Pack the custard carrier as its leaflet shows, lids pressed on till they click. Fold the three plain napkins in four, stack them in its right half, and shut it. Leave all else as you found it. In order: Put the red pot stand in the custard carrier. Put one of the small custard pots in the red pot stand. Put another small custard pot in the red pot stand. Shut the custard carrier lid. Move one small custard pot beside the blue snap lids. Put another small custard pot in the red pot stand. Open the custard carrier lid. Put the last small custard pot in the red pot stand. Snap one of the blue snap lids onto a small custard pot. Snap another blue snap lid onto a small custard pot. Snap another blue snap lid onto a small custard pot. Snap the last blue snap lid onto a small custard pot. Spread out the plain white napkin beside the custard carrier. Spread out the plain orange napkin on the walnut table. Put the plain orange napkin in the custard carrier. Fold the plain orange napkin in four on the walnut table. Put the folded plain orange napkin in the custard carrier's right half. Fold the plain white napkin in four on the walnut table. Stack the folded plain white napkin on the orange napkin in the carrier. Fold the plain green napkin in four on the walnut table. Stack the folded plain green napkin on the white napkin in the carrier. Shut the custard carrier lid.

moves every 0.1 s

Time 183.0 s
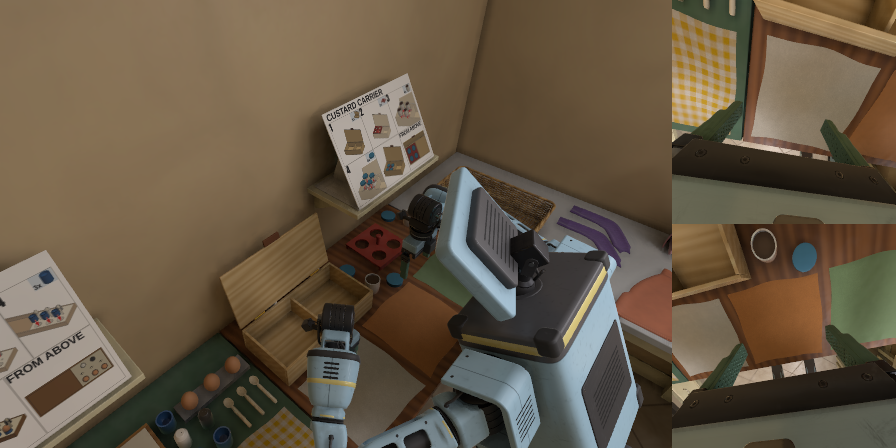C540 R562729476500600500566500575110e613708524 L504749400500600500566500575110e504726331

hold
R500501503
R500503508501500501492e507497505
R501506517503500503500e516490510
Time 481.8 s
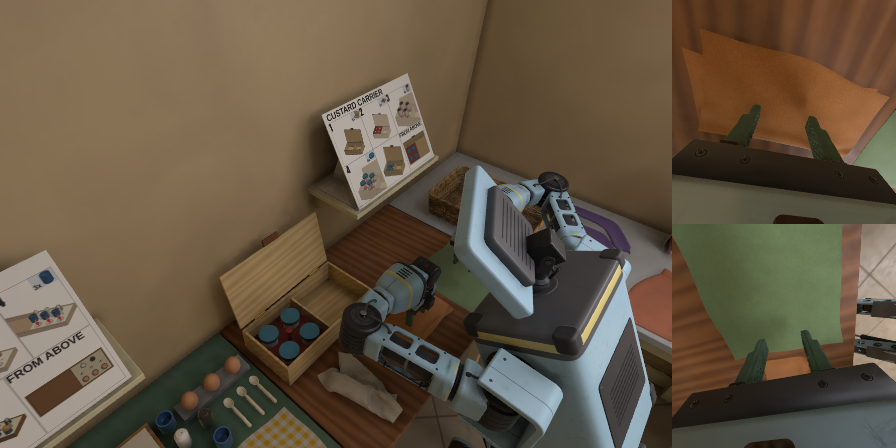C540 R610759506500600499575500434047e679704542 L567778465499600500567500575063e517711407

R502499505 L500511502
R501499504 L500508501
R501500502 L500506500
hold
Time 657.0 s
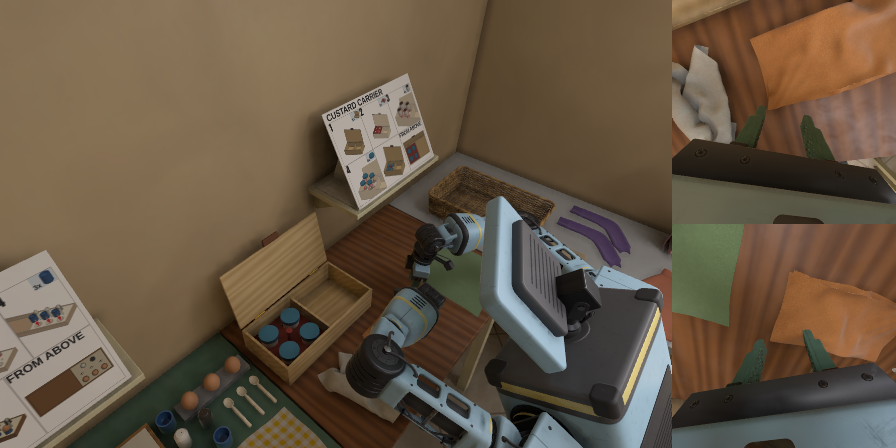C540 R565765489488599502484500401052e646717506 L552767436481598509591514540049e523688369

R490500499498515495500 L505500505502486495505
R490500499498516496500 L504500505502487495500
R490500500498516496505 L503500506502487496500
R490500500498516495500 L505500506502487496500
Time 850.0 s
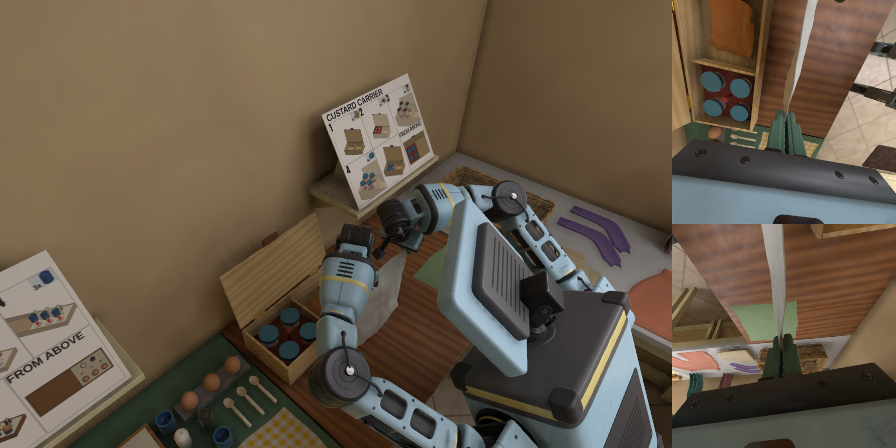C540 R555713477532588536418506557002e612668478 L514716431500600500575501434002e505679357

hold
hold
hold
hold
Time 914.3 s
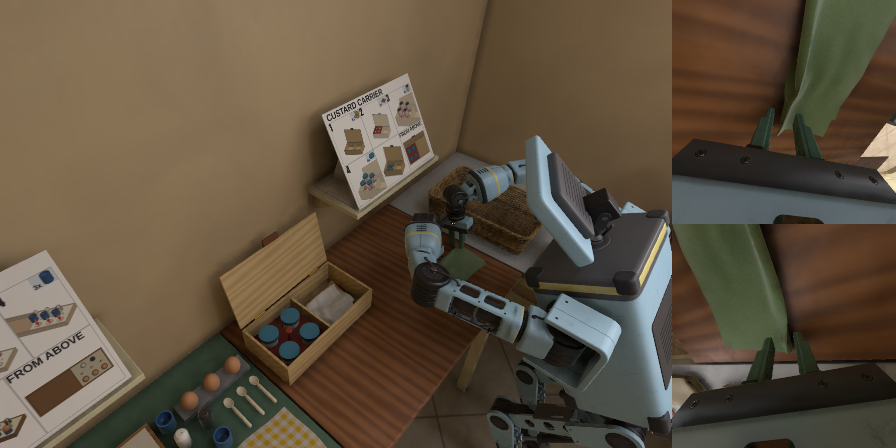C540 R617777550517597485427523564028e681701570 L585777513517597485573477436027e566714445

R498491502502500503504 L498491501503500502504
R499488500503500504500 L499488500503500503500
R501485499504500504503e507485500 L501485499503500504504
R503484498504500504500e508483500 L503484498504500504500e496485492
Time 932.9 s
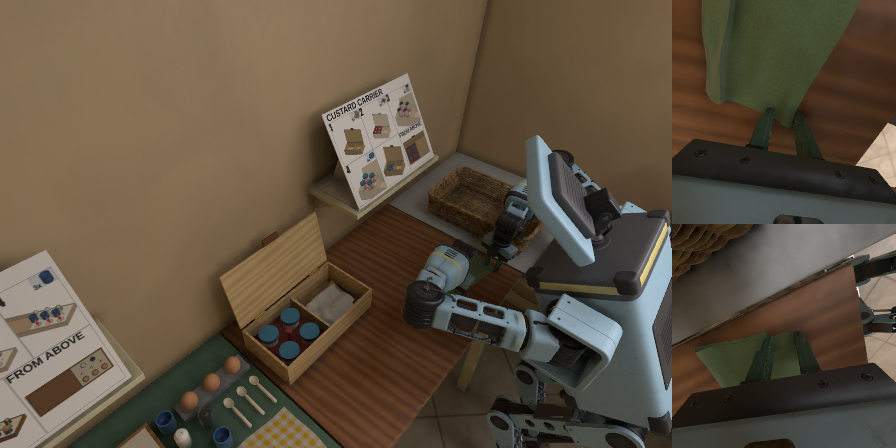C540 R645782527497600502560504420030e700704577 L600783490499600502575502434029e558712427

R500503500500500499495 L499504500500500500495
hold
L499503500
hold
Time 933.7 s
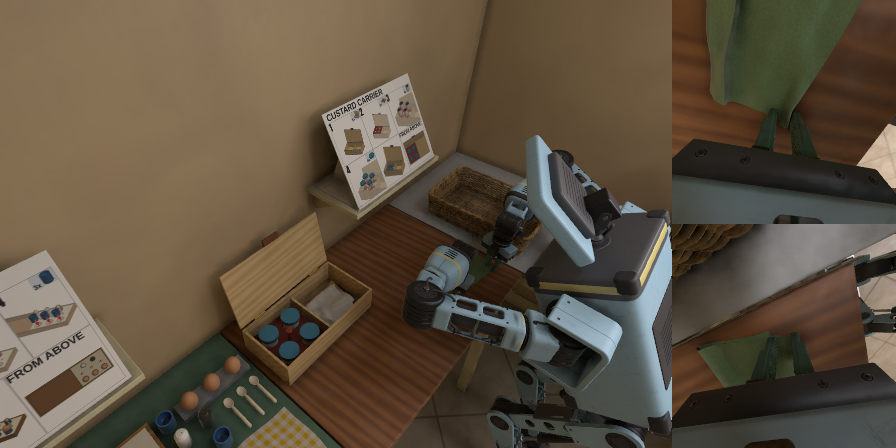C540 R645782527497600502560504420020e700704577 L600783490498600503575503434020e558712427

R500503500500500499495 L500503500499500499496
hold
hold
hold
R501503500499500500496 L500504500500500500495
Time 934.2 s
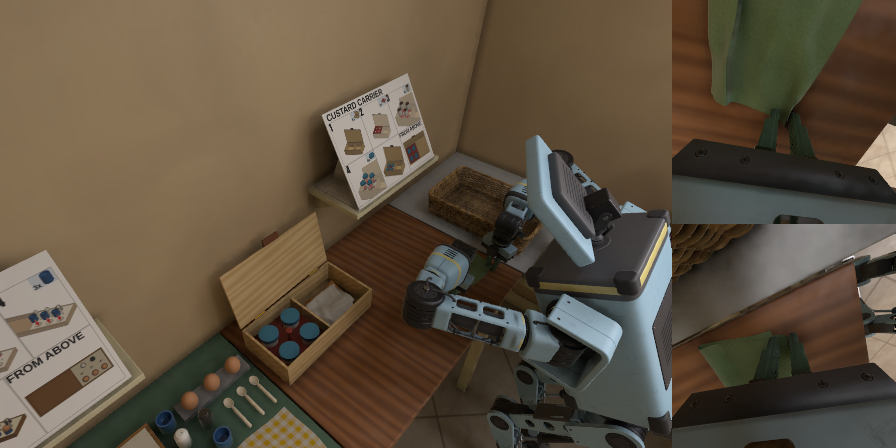C540 R644782527497600503560504420015e699704577 L600783490499600502575502434016e558712427

hold
L500503499
hold
R501503499500500499494 L500503499499500500494
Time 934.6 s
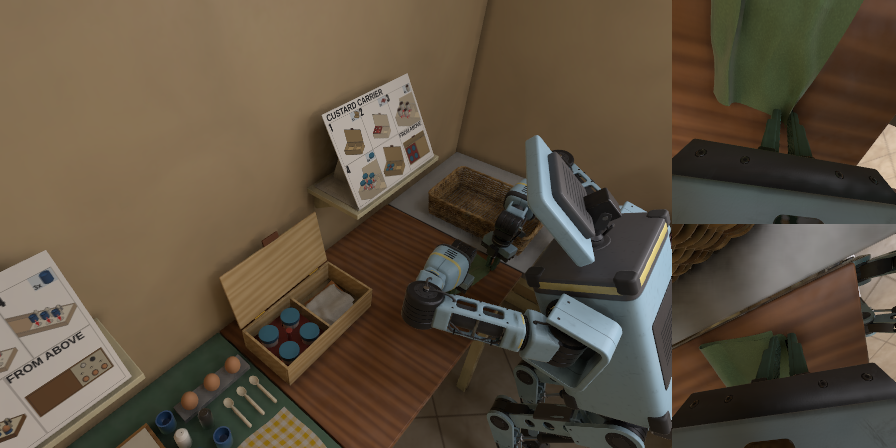C540 R644782527497600503560504420012e700704577 L600783491499600503575503434011e558712426

R501503499500500499494 L500504499499500500495
L500504500500500500495
L500503500
hold
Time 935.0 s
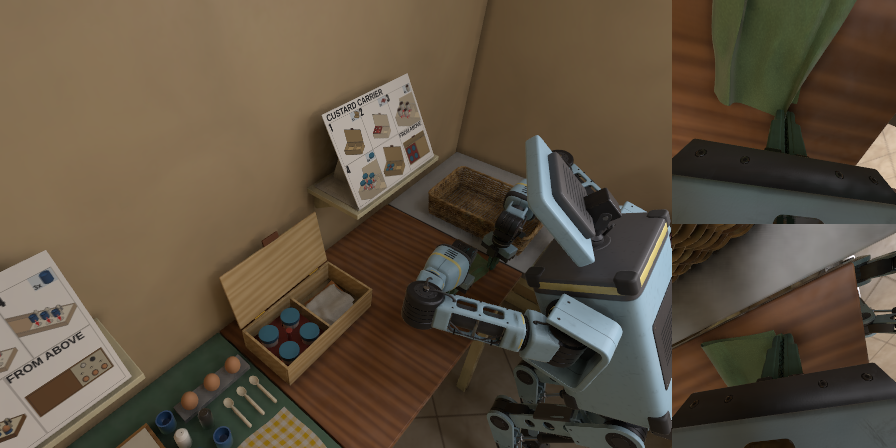C540 R644782527497600503560504420003e699704577 L600783490499600502575503434002e558712427

hold
hold
hold
hold
hold
hold
hold
hold
L500504500
hold
L500503500
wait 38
R501502500
R501501500 L499502499
R500500500 L499500499
R500498501500499500495 L500498499500501501500
R499495501 L500496500500501502500
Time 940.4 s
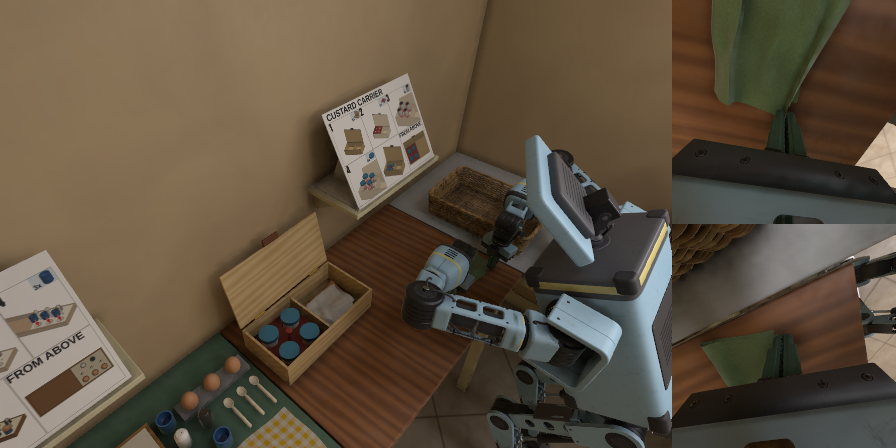C540 R644781527497600503560504420002e700704577 L600782490498600503575503434002e558712426

R498493502500499501500 L499493501501500502500
R496491503501498501500 L498490501501500502500
R495488505502497502500 L497488502501500502500
R493486506502497502500 L497486503502500502500
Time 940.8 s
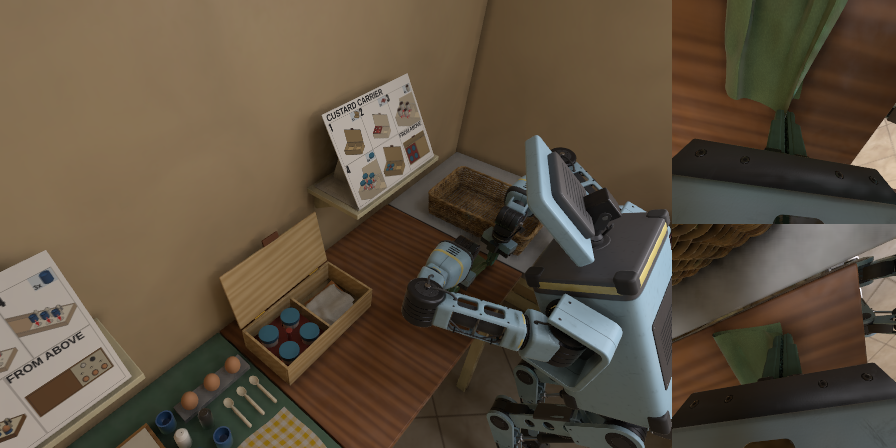C540 R643776529494600504563507423002e701702577 L599777491495600504575507434002e558709426

R493485507502497502500 L496485503502500502500
R492485508502497502500 L495484503502500502500
R491484508502497502500 L496484504502500502500
R491484508502497501500 L495484505501500502500
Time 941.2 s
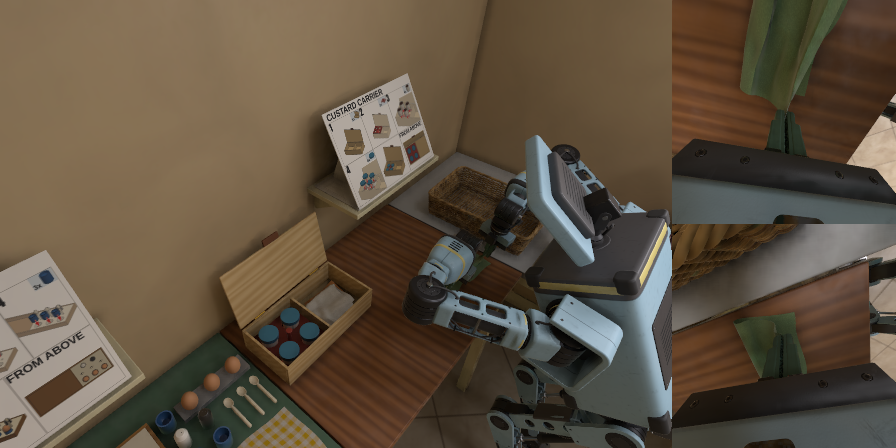C540 R639769532491599507566511426002e702698577 L597770493492599507574511434002e558706425

R490485509502497501500 L494485506
R489485511501497500500 L493485507
R488486512499497499500 L492485508
R487486512499497499500 L490485509499500499500
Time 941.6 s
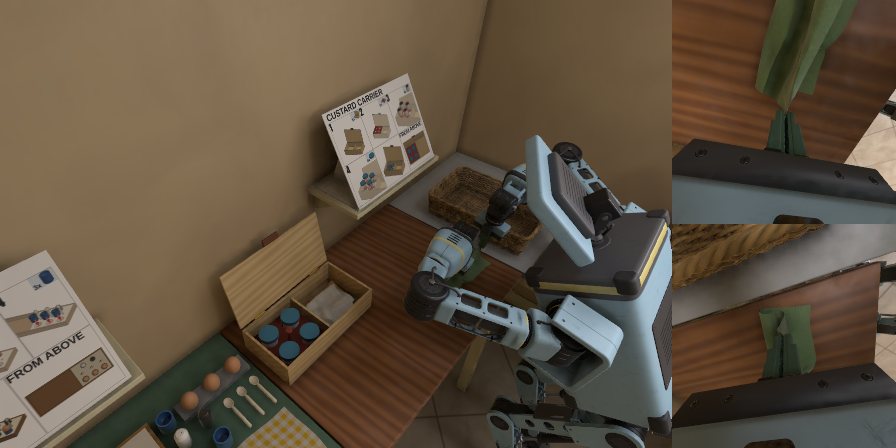C540 R634763537491599506569511429002e702696577 L593763496491599507574511434002e559703426

R487486512499497499500 L490486509499500498500
R487486512499497498500 L490486509499500498500
R487486513499497498500 L490486509499500499500
R488487512499497498500e494493496 L491487509499500499500
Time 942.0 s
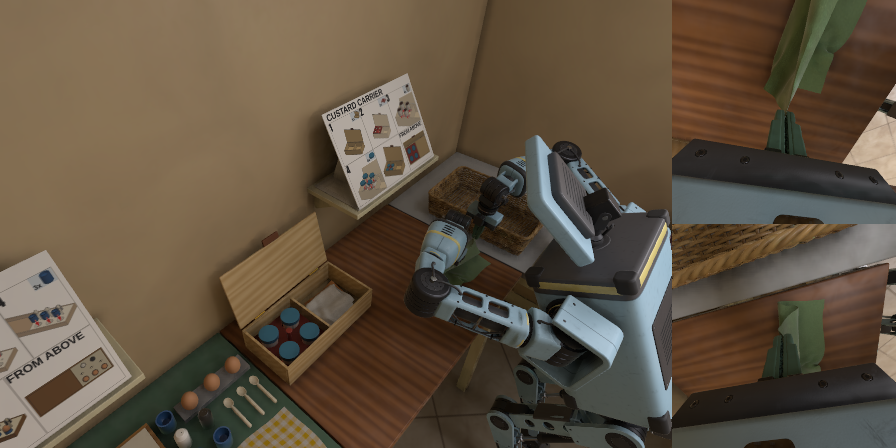C540 R628756542494600504573507432002e701694576 L589757500494600505575508434002e559701427

R490489510500497499500 L492488508499500499500e503492504
R493492507500498499500 L494491505
R495494505 L496494503
hold
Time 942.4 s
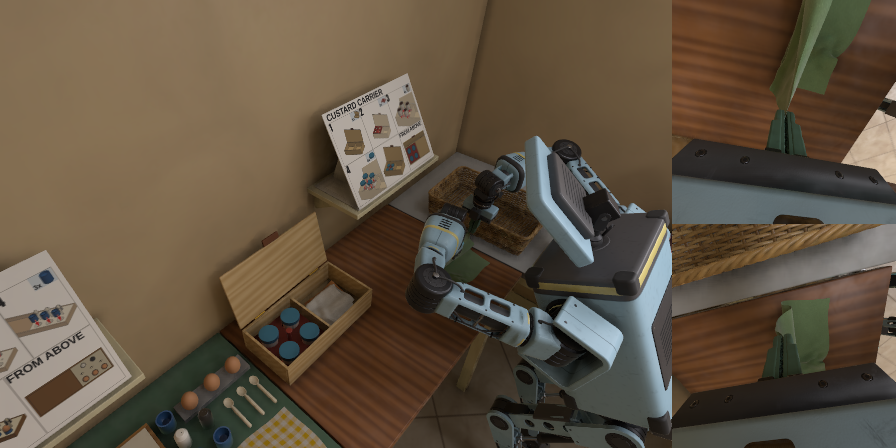C540 R625753545495600504575506434002e699692575 L587754502495600504575507434002e560698428

hold
R500500500 L500500500
hold
R500499500 L500500500499500499500
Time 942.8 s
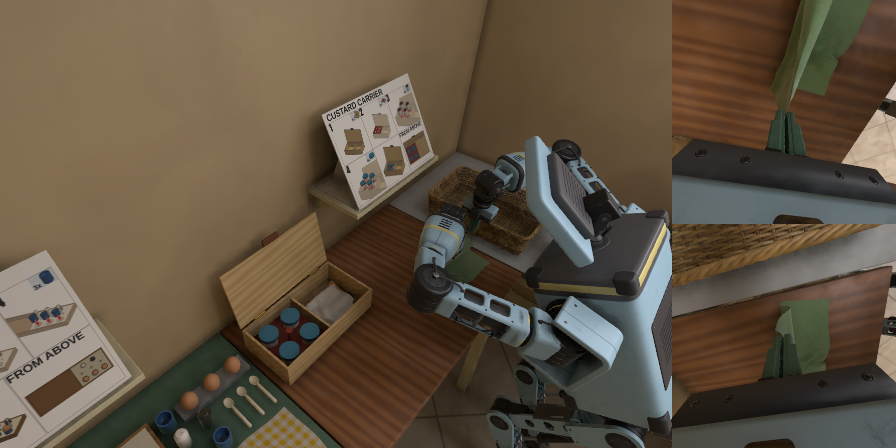C540 R625753545495600504575506434002e699692575 L587754502495600504575507434002e560698428

R501497500 L501497499
R502493499 L502493498
R505487497 L504487497
R507482496499499499500 L507481496499500499500
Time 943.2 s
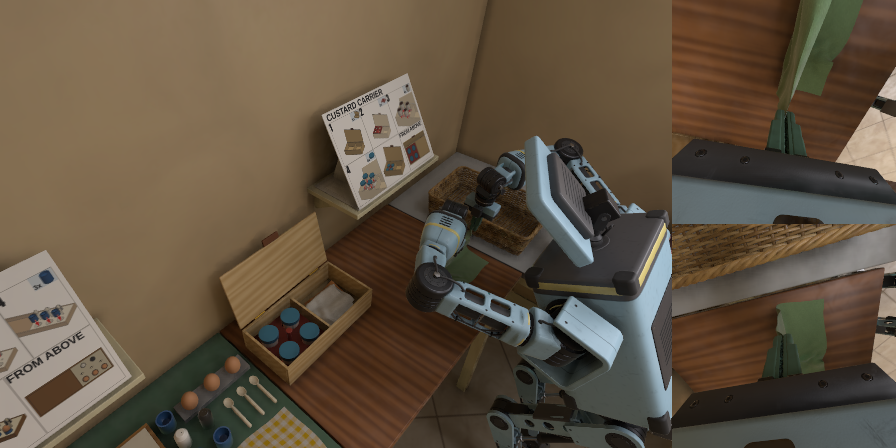C540 R627749544495600504575506434002e700691574 L588750501496600504575505434002e560697428

R508477495 L509476494
R508474494499500499500 L510474493499500499500
R510473493499500498500 L510474491499500499500
R511474491 L511474491499500498500e504484496
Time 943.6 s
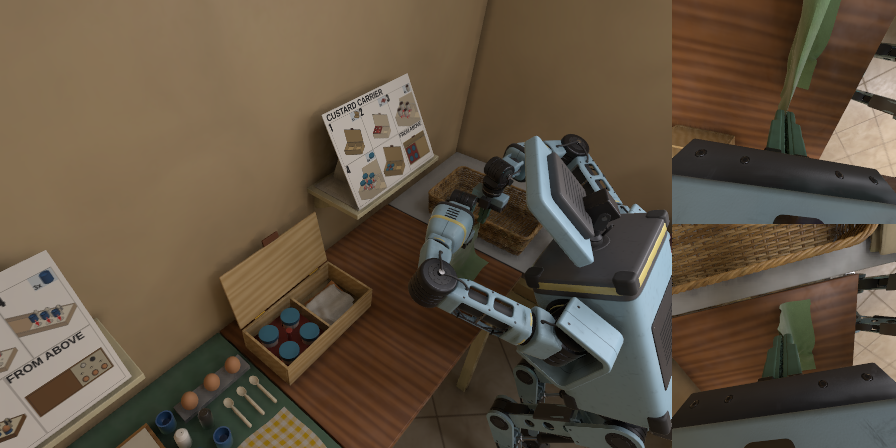C540 R631737541497600502575504434002e702687574 L592738498498600502575503434002e561692427

R513476489499500498500 L513475489498499498500
R515477488e508486496 L515476488
R515477487499500499500e509485495 L515477487499500499500
R515479487499500499500 L515479486
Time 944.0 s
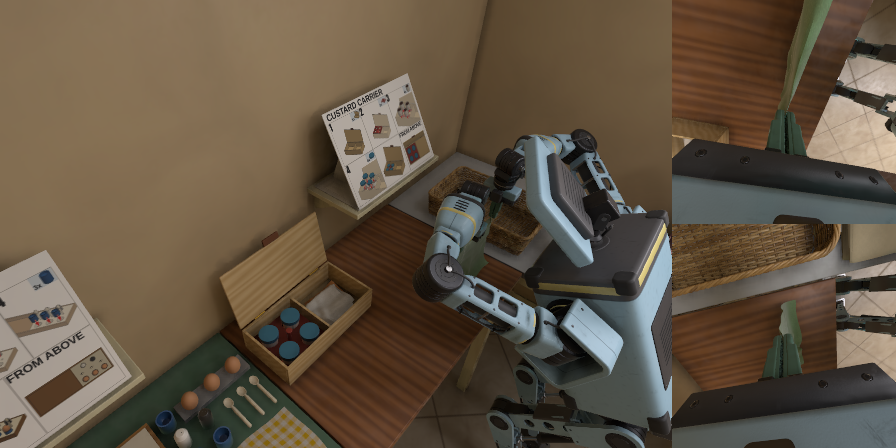C540 R637727536499600501575502434002e706681572 L599728492499600501575501434002e563685425

R515482487499500499500 L515482486499500499500
R514485488 L514485488499500499500
R513488489 L513488489
R512491489500500499500 L512490489
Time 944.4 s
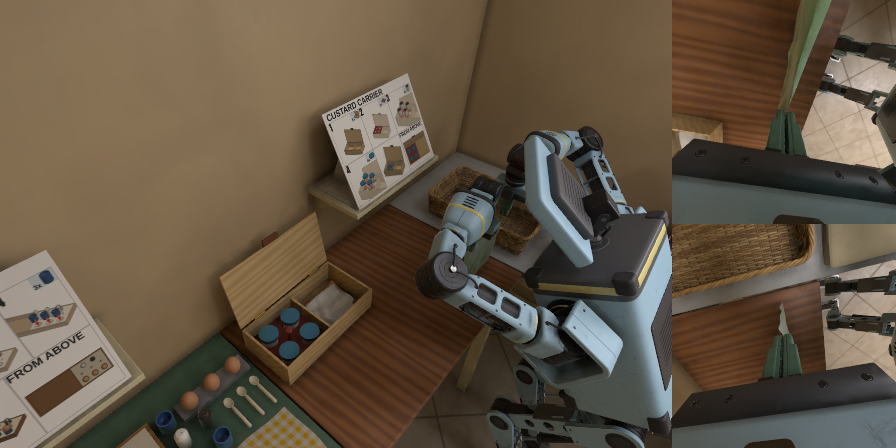C540 R643721530499600500575501434002e709678571 L605721487500600500575500434002e564682423

R511493490 L511493490
R509494492e502500501 L509495492
R506496495e500503502 L506496494
R504498497e498505502 L504497497
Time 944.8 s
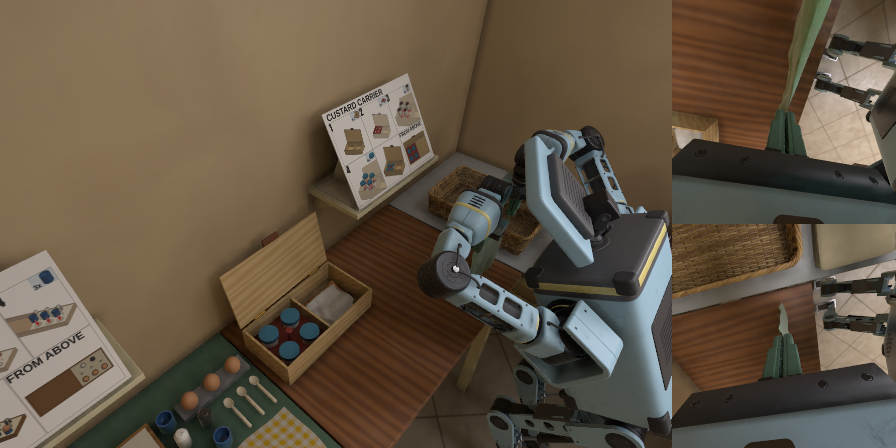C540 R647718527500600500575500434002e710677571 L608719484500600500575500434002e565679422

hold
hold
R500500500
L500500500
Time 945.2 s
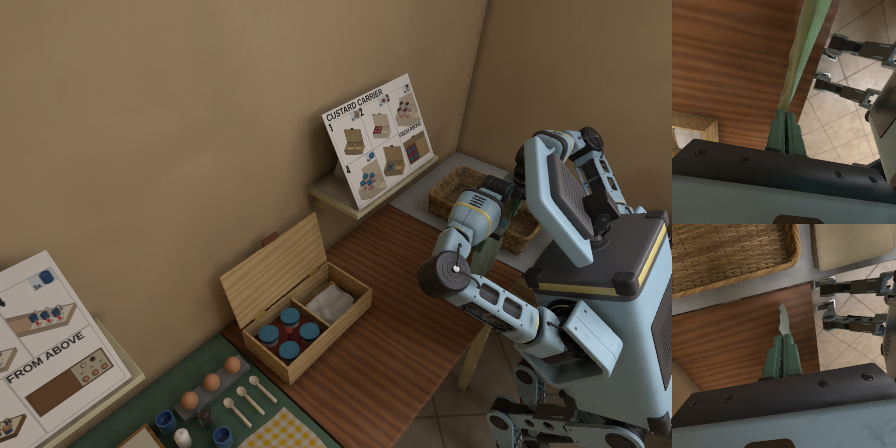C540 R647718527500600500575500434002e710678571 L609719484500600500575500434002e565679422

hold
hold
hold
hold
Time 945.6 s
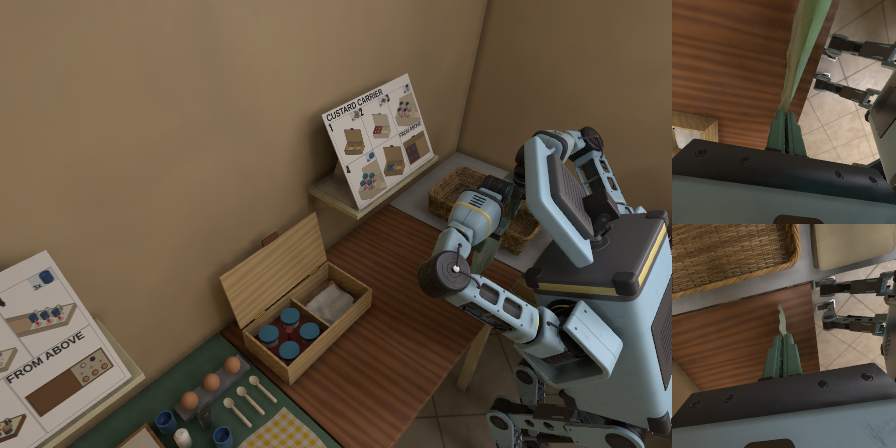C540 R647718527500600500575500434002e710678571 L609719484500600500575500434002e565679422

hold
hold
hold
hold
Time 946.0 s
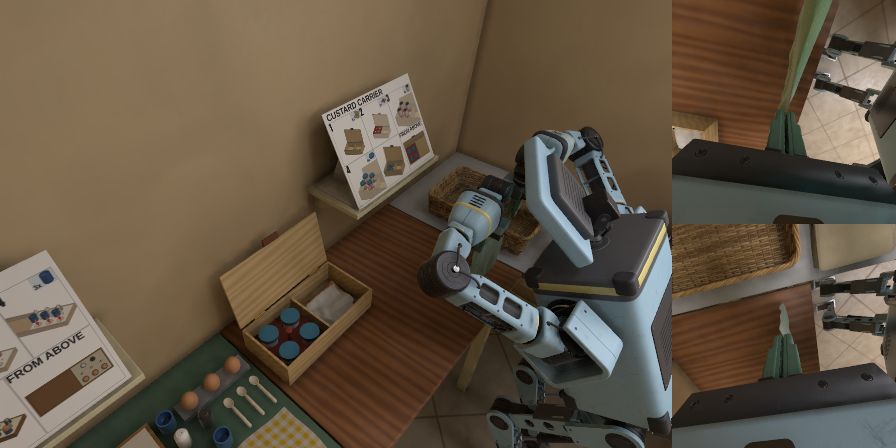C540 R647718527500600500575500434002e710678571 L609719484500600500575500434002e565679422

hold
hold
hold
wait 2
R500501500 L500501499
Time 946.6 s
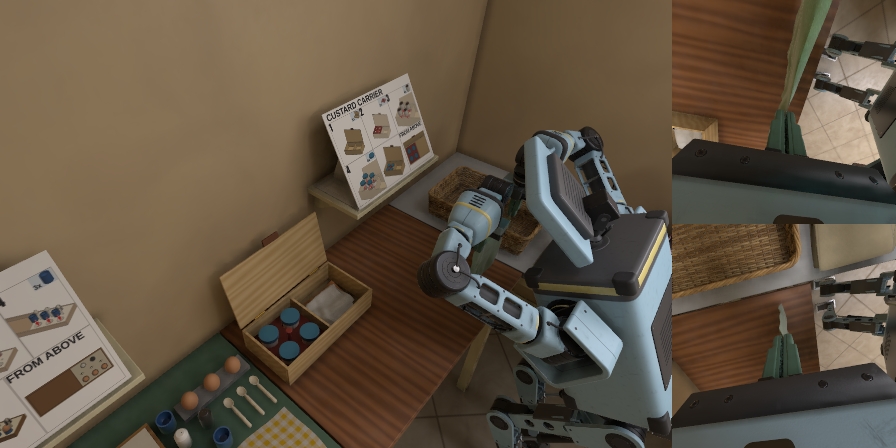C540 R647718527500600500575500434002e710678571 L609719484500600500575500434002e565679422

R501503499 L501503499
R502505498 L502505498
R502507498 L502507497
R501508499 L501508498e500499498
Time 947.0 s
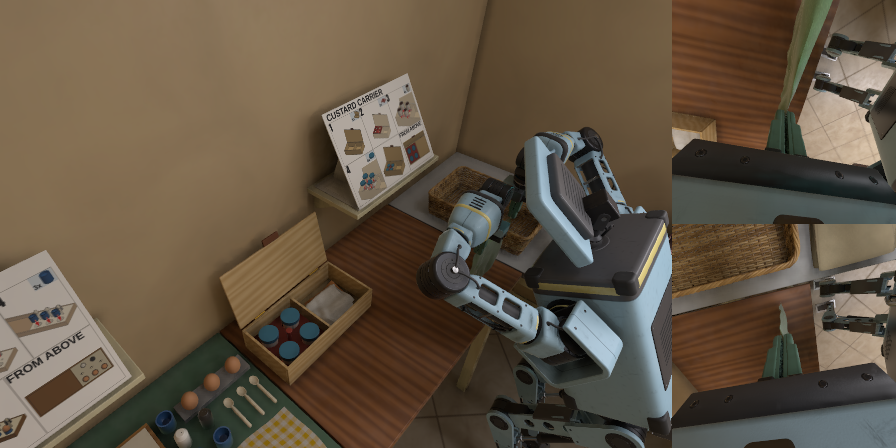C540 R648720526500600500575500434002e710679572 L610721483500600500575500434002e565680422

R500508500 L500508499e500500499
R499507502 L499507501500501501500
R497506503500500501500 L496507503501501501500
R494506505501500502500 L494506505501500501500
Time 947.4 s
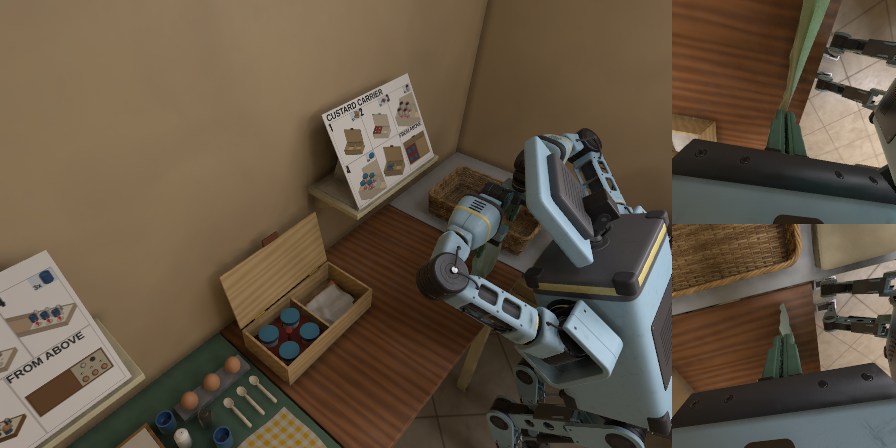C540 R647723527499600500575501434002e710680572 L609724483499600500575501433002e564681422

R493506506 L493506506501500501500
R493506507501500501500 L492506507501500501500
R492505507502500501500 L492505507501500501500
R492505507 L492505507501500501500
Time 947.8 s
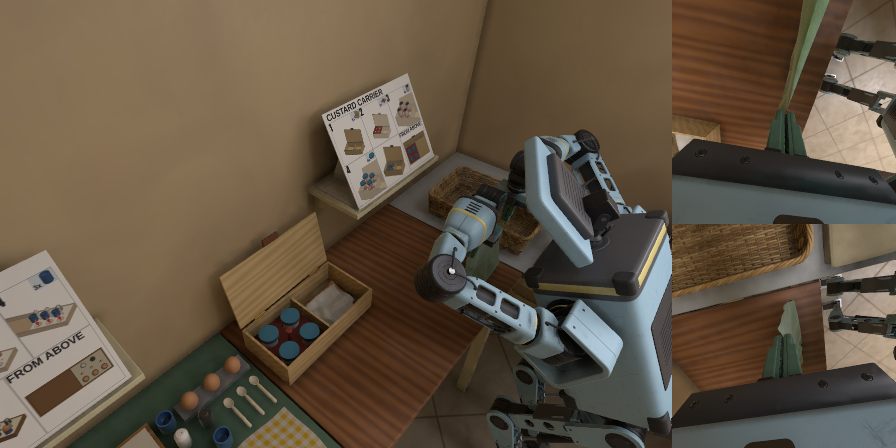C540 R644726530497600502575503434002e708682573 L606726486498600502575502434002e563683422

R491505508 L491505508501500501500
R491505509500500501500 L491505508
R491506508 L491506508500500501500
R491507508501500501500 L491507508
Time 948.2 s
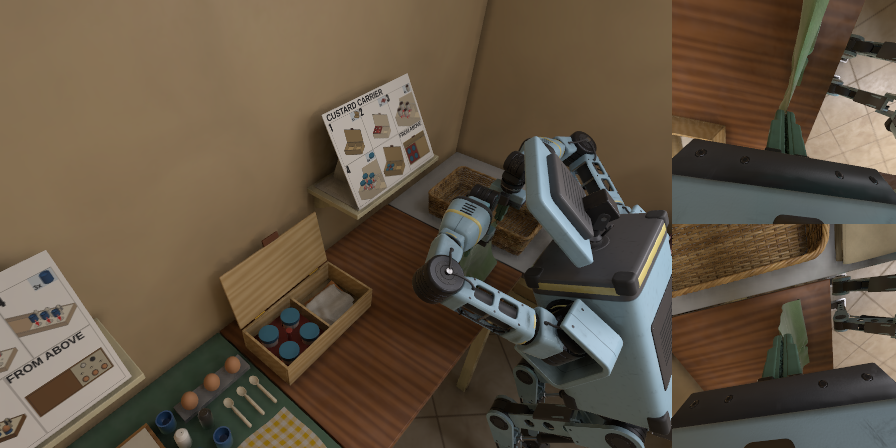C540 R640728533496600503575504434002e707684573 L602729490497600502575504434002e563685423

R491508508 L491507508501500501500
R492508507e497501500 L491508508
R492508508 L491509508
R491508508501500501500 L491509508
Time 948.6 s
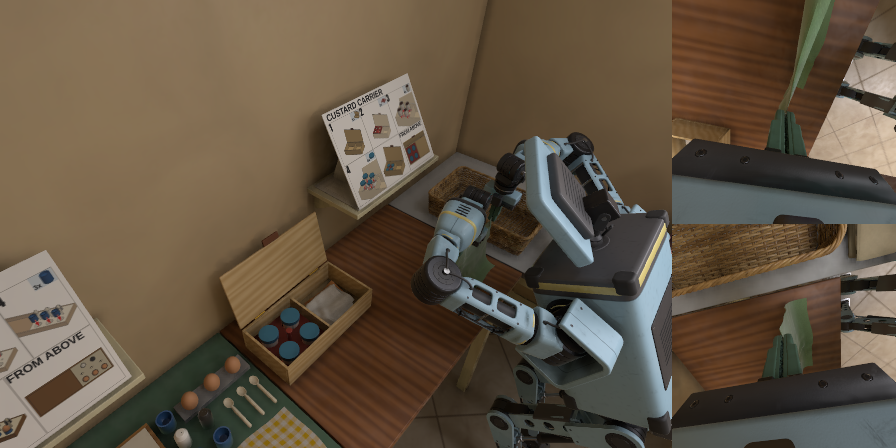C540 R636732537496600503575505434002e705685574 L598733493496600503575505434002e562687425

R491509508 L491509508501500501500
R492510507 L492509507e500501501
R492510507 L492510507
R492510508 L492510507
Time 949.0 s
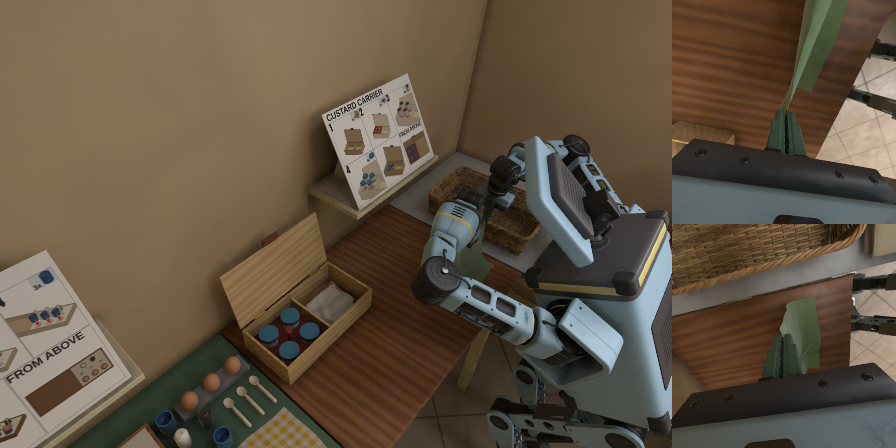C540 R633736540495600504575506434002e703688574 L594736496495600504575506434002e562689426

R492511507 L492511507
R492512507 L491511507
R492511507 L492511507
R492511507 L492511507
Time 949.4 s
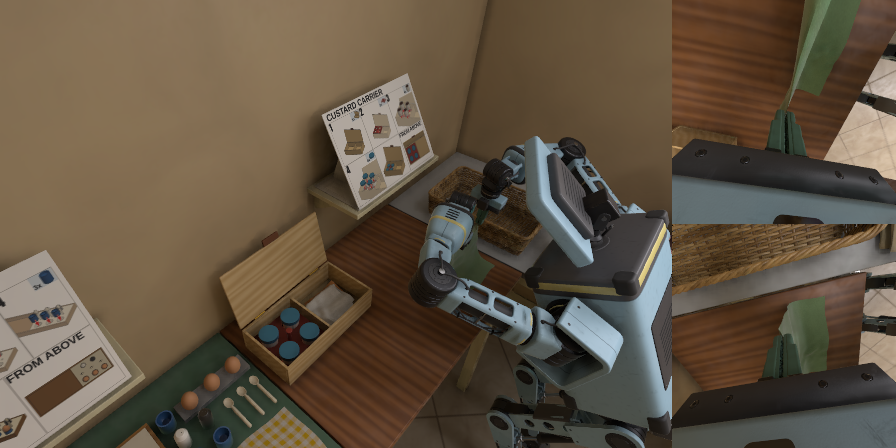C540 R629741543495600504575506434002e701691575 L591741499495600504575506434002e561692427

R492511507 L492511507
R493511507 L492511507
R492511507 L492511507
R492511507 L492511507
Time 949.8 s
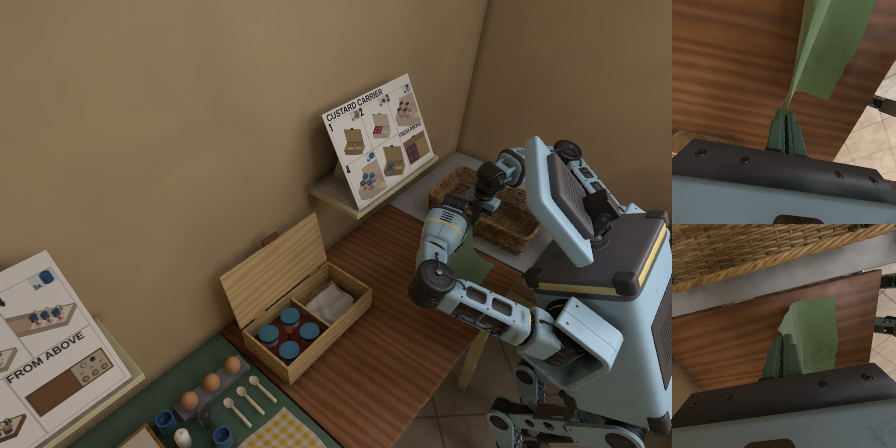C540 R625746546495600504575506434002e699693575 L587747503495600504575506434002e561695429

R493511507 L492511506
R493511507499500499500 L492511507499500499500
R492511507 L493511507
R492511507e495502499 L492511507
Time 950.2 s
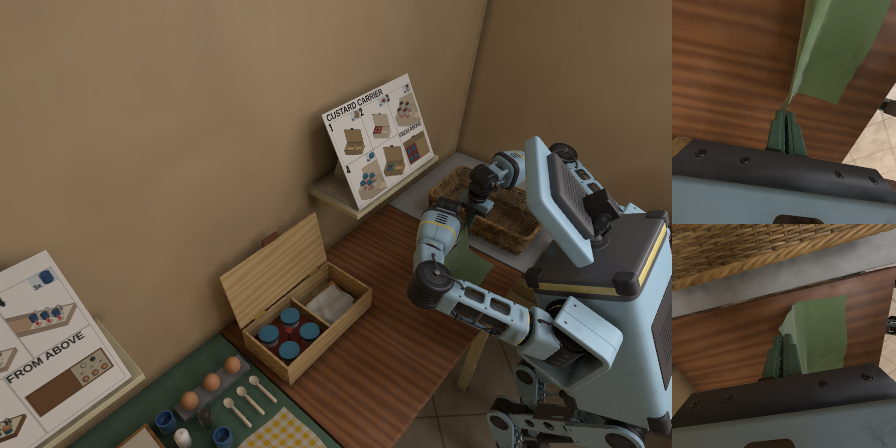C540 R621751549496600503575505434002e697696575 L583752506496600503575505434002e561698431

R493511507500500499500 L492511507500500499500
R493510507 L493510506499500499500
R493510506499500499500 L493510505
R495507504 L494507504
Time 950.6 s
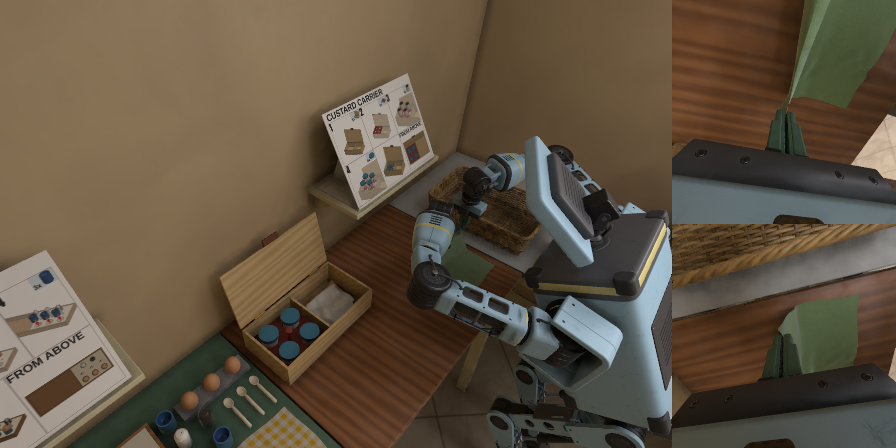C540 R618756552498600502575503434002e694698574 L580756509497600502575503434002e561701433

R497505503 L496504503
L499502501
hold
L500500500
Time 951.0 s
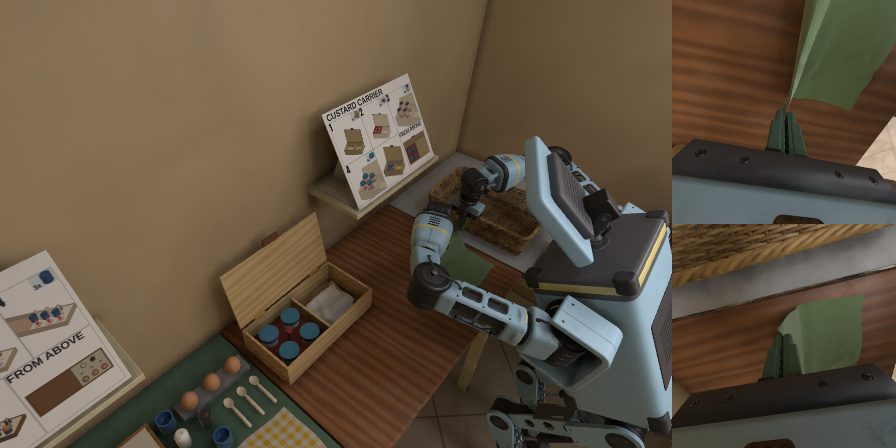C540 R617757553498600502575503434002e693699574 L579758509497600502575503434002e561702433

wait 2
L500501500
R501502499501500501500 L501502499
R502504498502500502500 L502504498501499501500e499498496
R504506498502500502500 L503506498503499502500e499496496
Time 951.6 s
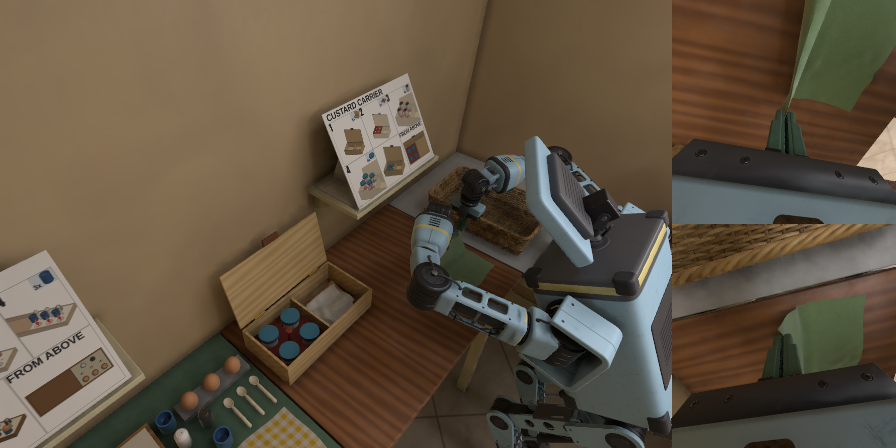C540 R618758553496600503575505434002e694699575 L580759509497600503575504434002e561702433

R505508497503499503500 L505507497503500504500e498500495
R505510496504499504500 L505509497504500505500e498502496
R506512495504500505500 L506511496504500504500
R507510495504500505500 L507510495504500504500
